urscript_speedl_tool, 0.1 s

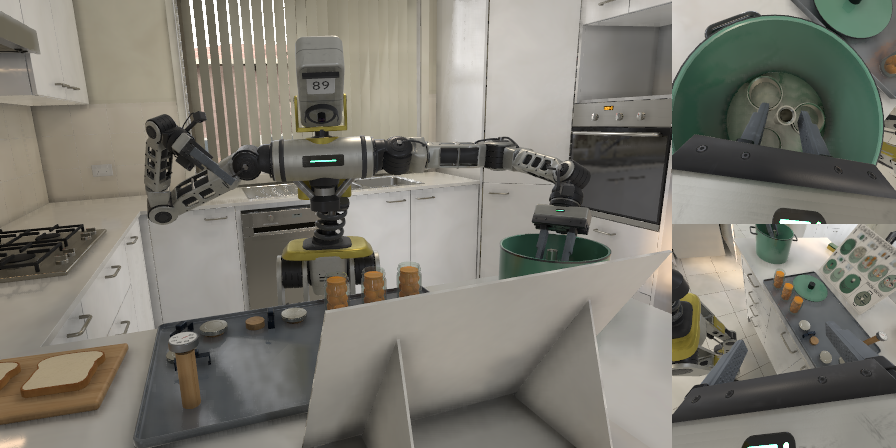R -292 121 1107, 77 56 -31, -8 -40 -91, 110. L 471 323 946, -37 82 -44, -76 1 65, 42. Base. Camera 430, -1 23 97, 100 4 0

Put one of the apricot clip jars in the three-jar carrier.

speedl(in_tool([0.000, 0.000, 0.000, 0.00, 0.00, 0.00]), a=5) # right
rq_move(0) # right
speedl(in_tool([0.020, -0.001, -0.025, 0.00, 0.00, 0.00]), a=5) # left
rq_move(159) # left
set_base([0.000, 0.000, 0.00])
